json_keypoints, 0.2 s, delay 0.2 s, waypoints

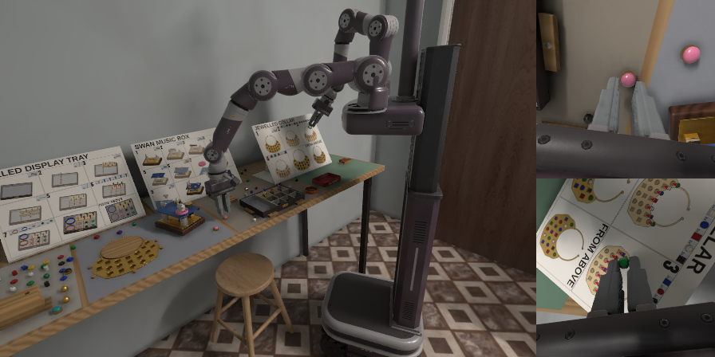R 360 -270 231, 53 12 -84, 77 35 54, 11. L 523 388 36, -1 -1 -100, 46 89 -1, 18. Base. Camera -18 1133 497, 40 -84 -36, -91 -40 -7
{"right": {"points": [296.0, -284.1, 331.6, 348.2, -275.5, 222.8, 372.0, -264.6, 239.5]}, "left": {"points": [524.1, 389.8, 155.9, 532.3, 405.3, 35.7, 514.6, 371.6, 36.1]}, "base": [0.0, 0.0, 0.000]}

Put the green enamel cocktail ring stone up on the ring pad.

{"right": {"points": [332.0, -201.3, 297.0, 381.8, -176.4, 190.1, 399.0, -173.5, 200.8]}, "left": {"points": [524.2, 389.9, 155.8, 532.4, 405.5, 35.5, 514.8, 371.7, 36.0]}, "base": [0.1, -0.1, 0.000]}
